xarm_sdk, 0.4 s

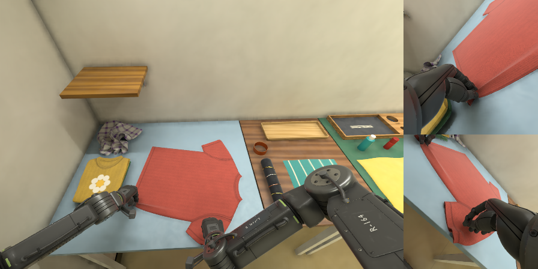R 317 4 28, 2 0 -100, 97 22 2, 0, tips 13 47 102, 21 40 102, 3 39 102, -11 43 102, -23 45 92. L 412 297 14, 0 0 -100, -100 4 0, 0, tips 13 -32 106, 18 -43 106, 4 -42 106, -10 -38 103, -23 -40 92. Base. Camera 132 8 708, 69 6 -72, 9 -100 0
right.set_servo_cartesian([317.0, 3.8, 28.5, 178.8, 0.0, 102.9])
right.set_gripper_position(0)
right.move_thumb(12.7, 46.8, 102.1)
right.move_index(21.2, 40.0, 102.4)
right.move_middle(3.2, 38.5, 101.9)
right.move_ring(-10.6, 43.4, 101.9)
right.move_little(-22.9, 44.9, 92.1)
left.set_servo_cartesian([412.4, 296.6, 13.9, -179.9, 0.0, -92.2])
left.set_gripper_position(0)
left.move_thumb(12.9, -31.9, 105.5)
left.move_index(17.5, -42.9, 105.7)
left.move_middle(4.4, -42.2, 105.5)
left.move_ring(-10.5, -38.0, 102.5)
left.move_little(-22.7, -39.8, 92.1)
base.move(0.0, 0.0, 0.0)

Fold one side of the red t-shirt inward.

right.set_servo_cartesian([323.7, 10.7, 28.4, 177.6, 0.2, 100.9])
right.set_gripper_position(377)
right.move_thumb(8.9, 14.2, 105.5)
right.move_index(23.2, 63.0, 103.4)
right.move_middle(2.1, 65.1, 103.8)
right.move_ring(-10.8, 63.8, 101.8)
right.move_little(-23.5, 65.2, 92.0)
left.set_servo_cartesian([412.1, 297.2, 11.1, -180.0, -0.1, -92.2])
left.move_thumb(18.9, -75.6, 76.8)
left.move_index(15.4, -19.4, 92.6)
left.move_middle(4.1, -30.1, 98.1)
left.move_ring(-10.5, -38.7, 102.5)
left.move_little(-22.6, -39.8, 92.1)
